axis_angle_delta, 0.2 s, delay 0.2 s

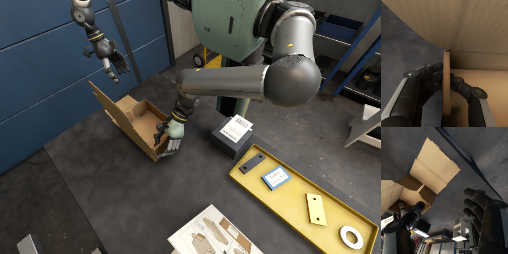R 489 -256 154, -1 34 -94, -70 -67 -24, 79, tips 0 -50 145, 23 47 147, 0 47 146, -23 47 147. L 591 108 40, 73 -1 -69, -2 -100 0, 6, tips 0 13 144, 23 -11 146, 0 -10 145, -23 -10 146. Base. Camera 707 421 632, -38 -42 -82, -69 72 -5

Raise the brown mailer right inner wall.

right position: 1.2 0.5 -4.4; rotation: -0.25 -0.25 0.93 39.5; gripper: 7.9; thumb: 0.0 0.1 0.0; index: 0.0 0.1 0.0; middle: 0.0 0.0 0.0; ring: 0.0 0.1 0.0
left position: 0.1 0.2 -1.1; rotation: 0.14 -0.99 -0.06 2.3; gripper: 0.0; thumb: 0.0 -0.6 -0.3; index: 0.0 0.2 -0.1; middle: 0.0 0.2 -0.1; ring: 0.0 0.2 -0.1
base: 0.0 0.0 0.0
